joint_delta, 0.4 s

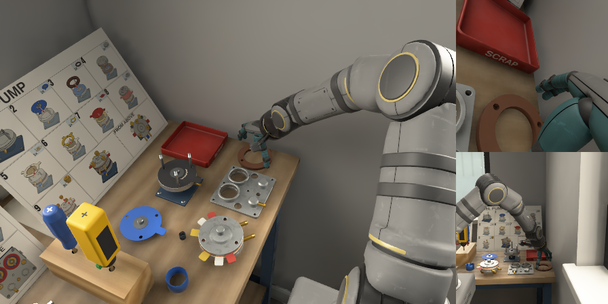R joints 87 43 35 103 -38 7 5, 377 -398 22, 2 -1 -100, 82 -58 2, 81, tips 13 -19 99, 18 97 100, 4 98 101. Torso joints 573. Base. Camera 143 204 638, 33 -64 -69, -90 -43 -3

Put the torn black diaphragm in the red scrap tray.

R613450667503518614463500t500499500i500500500m500501500 B500500500
